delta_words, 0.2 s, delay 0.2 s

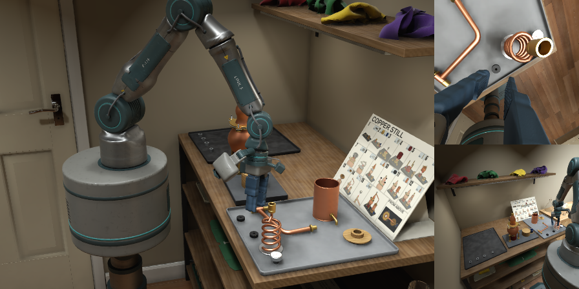R 91 709 1324, -9 98 -15, -55 -18 -82, 34. Base. Camera 825, -1 36 93, 100 2 0

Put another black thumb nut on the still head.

R left 1 down 66 near 3 ccw 2 B500500500
